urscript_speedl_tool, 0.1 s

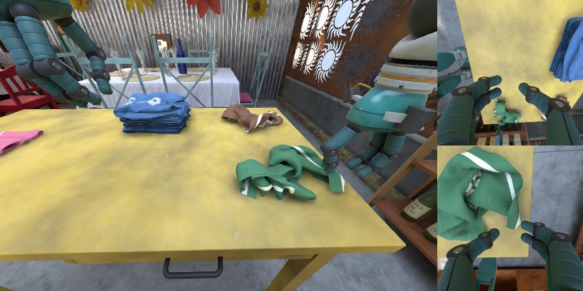R 246 197 209, -1 100 0, 100 1 3, 36, tips 0 -27 145, 12 26 147, -12 26 147. L -196 60 237, 17 98 8, -1 -8 100, 28, tips 0 23 145, 12 -22 147, -12 -22 147. Base. Head 0 35. Camera 1059, 0 57 82, 100 0 0

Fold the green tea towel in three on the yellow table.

speedl(in_tool([0.000, 0.000, 0.019, 0.00, 0.00, 0.00]), a=5) # right
rq_move(182) # right
set_thumb([0.000, 0.000, 0.000]) # right
set_index([0.000, 0.000, 0.000]) # right
set_middle([0.000, 0.000, 0.000]) # right
speedl(in_tool([0.000, 0.000, 0.000, 0.00, 0.00, 0.00]), a=5) # left
rq_move(198) # left
set_thumb([0.000, 0.000, 0.000]) # left
set_index([0.000, 0.000, 0.000]) # left
set_middle([0.000, 0.000, 0.000]) # left
set_base([0.000, 0.000, 0.00])
set_head([0.00, 0.00])
